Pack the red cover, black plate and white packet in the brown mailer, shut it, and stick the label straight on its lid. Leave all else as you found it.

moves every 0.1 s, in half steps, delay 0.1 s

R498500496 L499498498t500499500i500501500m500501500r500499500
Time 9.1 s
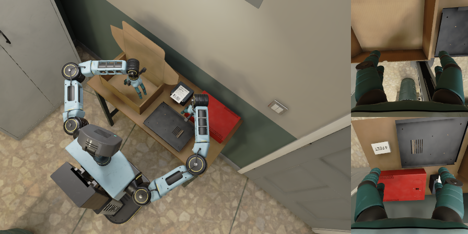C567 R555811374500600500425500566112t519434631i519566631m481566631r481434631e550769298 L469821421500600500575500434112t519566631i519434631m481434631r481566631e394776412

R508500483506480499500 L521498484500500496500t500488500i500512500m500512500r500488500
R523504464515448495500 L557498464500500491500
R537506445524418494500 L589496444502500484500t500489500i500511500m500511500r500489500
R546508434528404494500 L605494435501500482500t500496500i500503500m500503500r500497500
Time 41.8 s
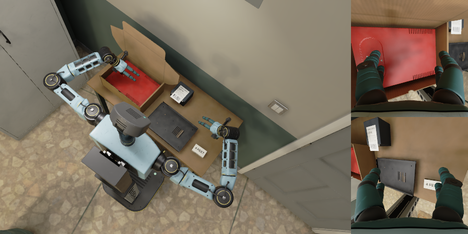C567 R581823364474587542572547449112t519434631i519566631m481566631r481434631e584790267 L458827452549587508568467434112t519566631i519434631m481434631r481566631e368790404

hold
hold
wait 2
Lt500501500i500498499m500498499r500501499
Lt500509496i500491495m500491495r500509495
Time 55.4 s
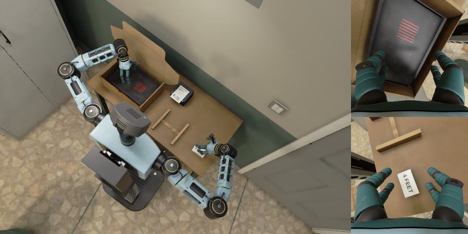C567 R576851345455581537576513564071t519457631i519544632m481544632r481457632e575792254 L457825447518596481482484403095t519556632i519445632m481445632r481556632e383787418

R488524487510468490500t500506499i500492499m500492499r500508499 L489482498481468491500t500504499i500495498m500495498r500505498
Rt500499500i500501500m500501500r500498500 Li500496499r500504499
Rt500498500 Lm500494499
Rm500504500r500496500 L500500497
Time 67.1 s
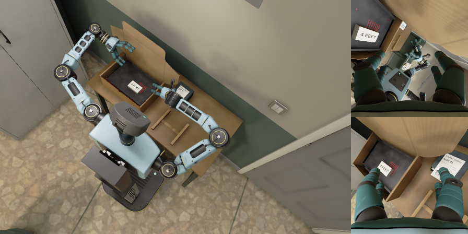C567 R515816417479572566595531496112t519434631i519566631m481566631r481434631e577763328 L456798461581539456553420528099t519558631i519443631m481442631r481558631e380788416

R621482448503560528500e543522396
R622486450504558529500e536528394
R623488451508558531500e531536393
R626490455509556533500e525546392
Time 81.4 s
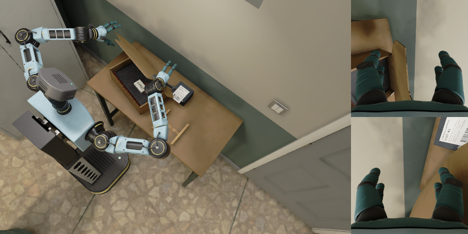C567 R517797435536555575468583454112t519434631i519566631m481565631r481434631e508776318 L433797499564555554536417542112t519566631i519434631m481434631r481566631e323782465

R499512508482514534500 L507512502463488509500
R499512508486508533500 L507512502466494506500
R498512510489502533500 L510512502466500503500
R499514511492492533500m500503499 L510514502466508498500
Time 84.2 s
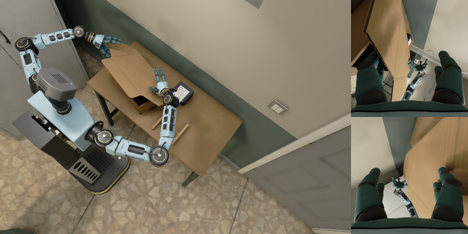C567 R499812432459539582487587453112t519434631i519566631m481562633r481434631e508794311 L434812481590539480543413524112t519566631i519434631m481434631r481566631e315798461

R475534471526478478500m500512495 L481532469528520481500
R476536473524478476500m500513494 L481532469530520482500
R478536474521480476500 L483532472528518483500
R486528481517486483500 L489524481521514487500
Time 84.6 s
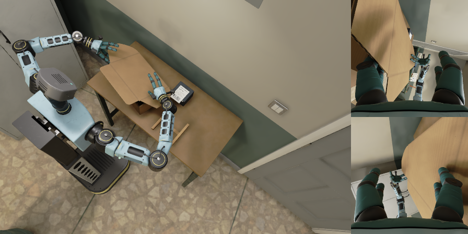C567 R494817427453531583504594467112t519434631i519566631m481564632r481434631e506796306 L431817476592532475533406504112t519566631i519434631m481434631r481566631e311800458

Rm500514494
hold
Rm500516493 L500498497i500502500
Rm500517492
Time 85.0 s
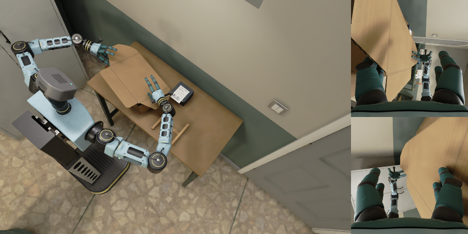C567 R492820425450528582513596475112t519434631i519566631m481562632r481434631e506798305 L430821474592529472528404493112t519566631i519432631m481434631r481566631e310801457

R500504494496498498500m500518492 L499498496501500504500i500503501
R497506484486496491500m500519491 L488502492506504516500
R495508470476492481500 L475506487511508528500
R489506457470490478500m500519491 L466508485515510535500m500501500
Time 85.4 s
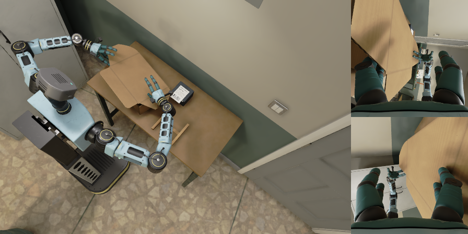C567 R492820424450532580516595472112t519434631i519566631m481563632r481434631e506797305 L429821473590533472532406492112t519566631i519433630m481433631r481566631e309801457

R485496449473488478500m500518491 L466508485516508536500i500503501
R477470443482488486500 L470508487515506532500
R467442438493486495500m500512493 L477508489511504528500i500500501
R459422432503484503500m500510494 L482508489508502522500i500499500
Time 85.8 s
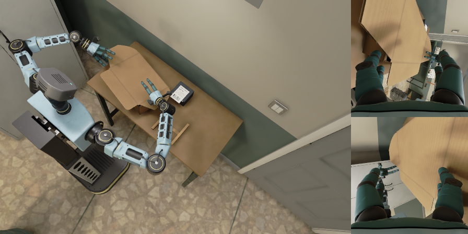C567 R489818416450548572528588461112t519434631i519566631m481573628r481434631e505794302 L423823471580553472550415482112t519566631i519435631m481434631r481566631e308797457

R454416429507482508500m500505497 L484508488506500519500
R445420428508482506500m500502499 L484508488507500517500
R437432431505486506500m500498501 L482508489507500520500
R426446434504490505500m500491504 L482508492508500522500
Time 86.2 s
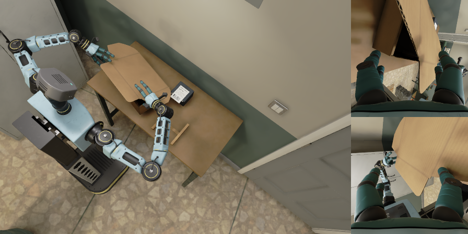C567 R481805404442544568529590467112t519434631i519565632m481578625r481434631e500790293 L420825469573563474559422478112t519566631i519434631m481434631r481566631e308796457

R419462441i500501499m500489505 L482508492508500522500
R419480459m500491504 L485506492507500517500
R423494485m500494503 L488506492505500514500
R435508517
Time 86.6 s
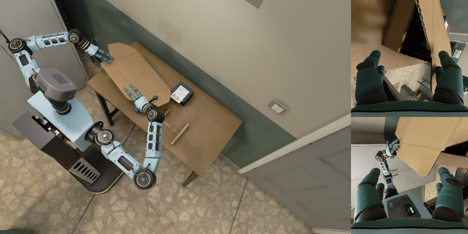C567 R467799395440543567529590469112t519434631i519566631m481568630r481434631e493788284 L417827468565572477568431475112t519566631i519434631m481434631r481567630e309796458

R446518539 Lr500498501
R463526546
R477532541
R493540535 Lr500500501
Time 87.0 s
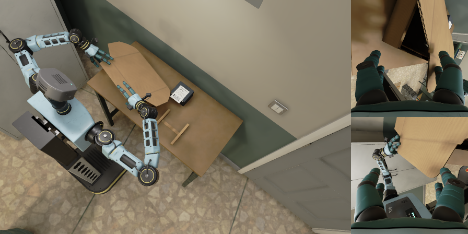C567 R459802401439543567529590468112t519434631i519568630m481566631r481434631e497789288 L417827468563574477570433475112t519566631i519434631m481434631r481566631e310796458

R506544532i500497502 L499500498r500501500
R515544527i500497502 L496504495
R517544522i500499501 L495510494r500499500
R513546515 L491518489501500502500r500498500
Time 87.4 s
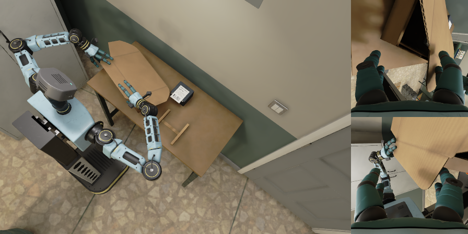C567 R460810407439542567528591469112t519434631i519566631m481566631r481434631e501791294 L417828468563574477570433475112t519566631i519434631m481434631r481568631e309796458

R507548508 L488526486
R502552499 L488532484503500503500
R498552494 L487538482501502504500r500497501
R494548490 L486540483
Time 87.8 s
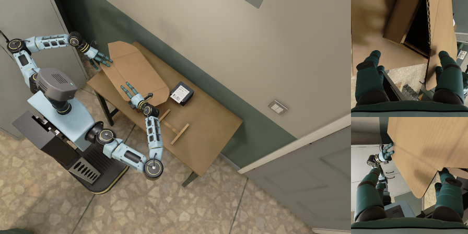C567 R462818409439542567528591469112t519434631i519566631m481566631r481434631e502793296 L415832466562575478571434475112t519566631i519434631m481434631r481567630e308796457

R494540484 L487542485501500504500
R502516469 L488540486503500503500
R513490454 L491534489503500503500r500497501
R531468441 L492530491
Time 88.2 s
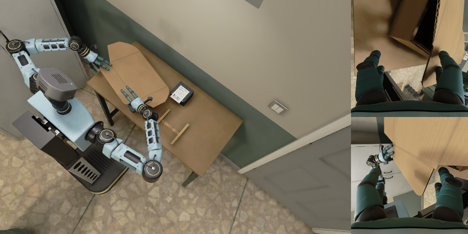C567 R462824405439542567528591469112t519434631i519566631m481566631r481434631e501793293 L413839464561576478572435474112t519566631i519434631m481434631r481567630e306796455

R541460440e457478445 L493526492503500503500r500496502e502504499
R534470457 L495520494e504500502
R520484477 Le503494503
Lr500495502
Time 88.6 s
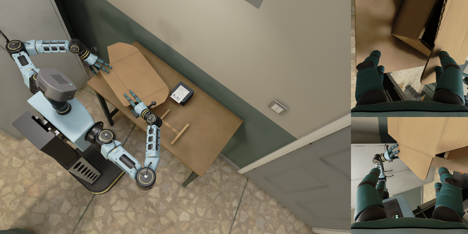C567 R467819397439542567529591469112t519434631i519566631m481566631r481434631e494789284 L412844463560577479573436474112t519566631i519434631m481434631r481567631e305796455

hold
hold
hold
R511492485t500506500i500494500m500494500r500507500 L499510498501500502500
R523486475t500512500i500488500m500488500r500513500 L497520497
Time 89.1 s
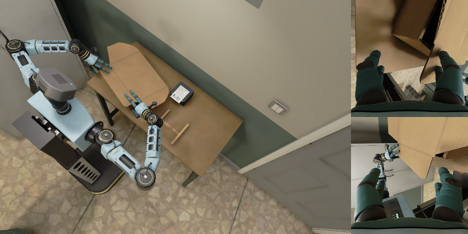C567 R468818396439542567528591469112t519434631i519566631m481566631r481434631e493788284 L412844463560577479573437474112t519566631i519434631m481434631r481566631e305795455

R533484465t500512500m500488500r500512500 L496530495
R533484465t500512500i500490499m500489500r500512500 L496532495500500503500
R533486465t500512500i500490499m500489500r500512500 L496534495501500504500
R536490471500504500500t500512500i500490500m500489500r500512500e481502482 L497532497
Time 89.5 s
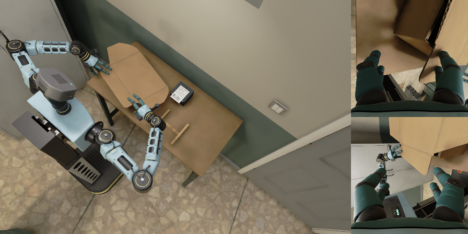C567 R473816392439542567528591469090t519447631i519554632m481553631r481447631e490787280 L412848462559578479573437474112t519566631i519434631m481434631r481566631e306796455

R553512496492526499500t500511500i500489500m500489500r500512500 L497520497
R571536523484550500500t500512500i500488500m500489500r500512500 L496500498
R586558544477570499500t500512500i500489500m500489500r500512500 L496466498t500496502r500494502
R591564553475576498500t500512500i500489500m500489500r500512500 L496432501t500495502
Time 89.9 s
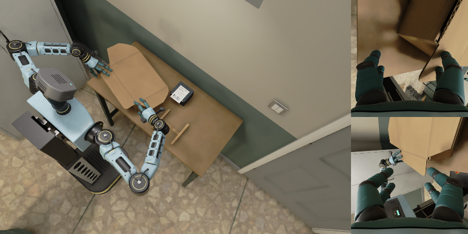C567 R481818390448545572524589462063t519462631i519542631m481541632r481461631e487786278 L411851462559578479574438474112t519569630i519434631m481434631r481568631e306797455

R593564554475578498500t500505500i500488500m500488500r500511500 L493400504
R591562556476578497500t500505500i500495500m500495500r500505500 L493388504t500499500
R588562555477578499500i500495500m500494500r500504500 L501392504500502500500t500501500
R588560558479578497500t500503499i500497499m500496499r500503499 L517406504r500498501
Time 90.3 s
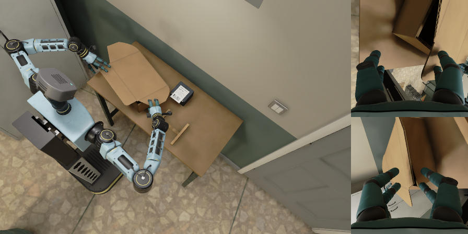C567 R499830399482558580503581442041t519472631i519529631m481529632r481473631e492785282 L411837463558579480574438474112t519565632i519434631m481434631r481564632e305794455

R591560558479580497500t500507498i500490497m500489497r500510497 L545432503500504500500r500501500
R601566561476582497500t500515496i500484495m500484495r500516495 L574460502500504500500r500503499
R608574560476584500500t501523494i500477492m500478491r500525491 L599482501502504499500r500503499
R604582561476580503500t501529492i500476490m500476489r500526489 L615496501502504499500
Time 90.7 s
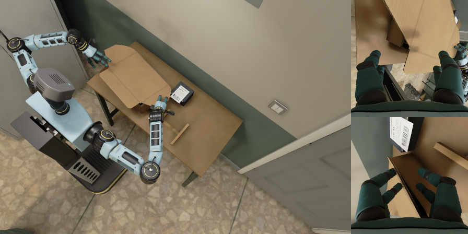C567 R513838409519567572478574437038t517467631i519521629m481520629r481479629e501793294 L415824463558579479574438472112t519566631i519434631m481434631r481563632e312794460

R582578548478562506500t502530494i500489496m500485495r500523493 L622502505r500502499
R556566533478544508500t502526496i500504503m500496501r500519496 L626506510500504500500
Rt501516498i500515507m500507505r500514499 L623504507500504500500
Rt501510499i500516507m500509505r500512500 L616502499502504499500
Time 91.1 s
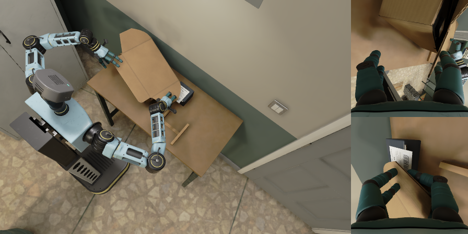C567 R526845417541569560460572444019t518469631i519504623m481510625r481471630e506804308 L434823464558579478573438470112t519568631i519434631m481434631r481566631e330797468

Ri500511503r500512499 L614500496502504499500
Rm500501501r500513499 L615500498
Ri500502500m500498499 L615500501502502499500
Rm500497499 L613500499503502497500
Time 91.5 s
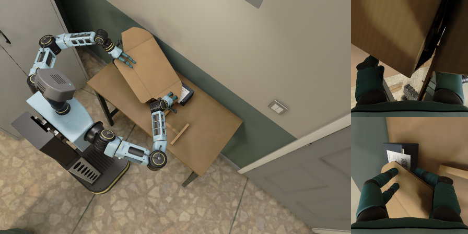C567 R527846417542571556457570443033t518470631i519519629m481522630r481470630e506805310 L453823463557579476572438468112t519566631i519434631m481434631r481566631e349798470

L619502499505504496500i500511505
R513520499r500514498 L637512492503508497500i500520510
Rt500505499m500497500 L650518486503510500500i500526513
R519510497501500502500r500512498 L523506499500500503500t500504498i500526512m500496498r500504498 B500500500
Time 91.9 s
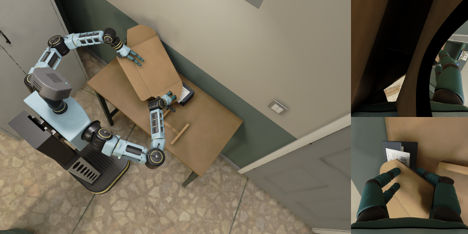C567 R526846418543573554456569443028t519475631i519520629m481520629r481471631e506806311 L464820466559578477571437469112t519566631i519415621m481434631r481566631e362797469

R517510498 L517506501i500529513
Lt500503498i500532513
Li500533513
Li500535513
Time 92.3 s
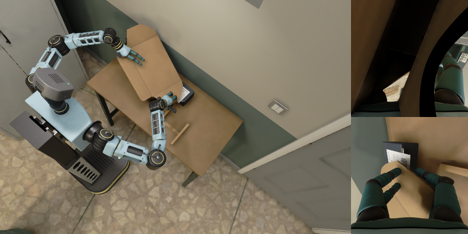C567 R527846417543571555456570444027t519477631i519520629m481520629r481472631e506805310 L464820466558578478573438472112t519570630i519418622m481431630r481570629e361796469

R511510501496500501500m500499500 L517508498i500537513
R511506504493498501500 L511514504499504496500i500539513
R509502508490498498500t500501500i500501500m500499500r500510498 L504518507495502494500i500541513
R505498512489496496500t500499500i500503501m500501501r500508499 L498522513492502491500i500543512
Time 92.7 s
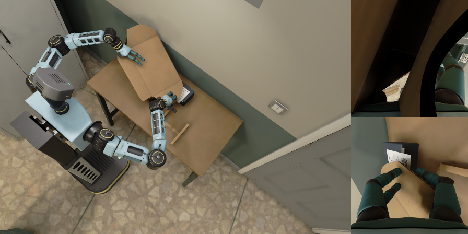C567 R527846417543572554457570443027t519477630i519520629m481521629r481473631e506805311 L464820466558579478573438472112t519570629i519420624m481430629r481570629e360796469

R499496511488498495500i500504501m500503501r500506499 L493522514492502488500i500543512
R496496511488498495500t500498500i500505501m500503501r500505499 L491522514491502487500i500543511
R492494512488498495500m500503501r500504500 L489522512491502484500i500543510
R491494511486498493500i500501500m500498499r500506499 L489522512491502484500i500542509
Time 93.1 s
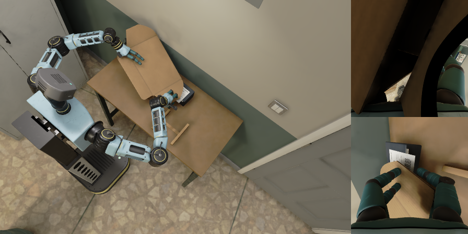C567 R528844419545573551459568438031t519476630i519523630m481523630r481473631e507806315 L463824469559576475573436476112t519570629i519427627m481430629r481570629e357799470

R491494514488498492500t500503500i500495499m500492498r500511498 L491524514491502484500i500541508
R491494514488498492500 L491522514491500484500i500541508
R491494514489496494500 L491522514491500484500
R489494515488498495500m500499500 L491522514490502482500
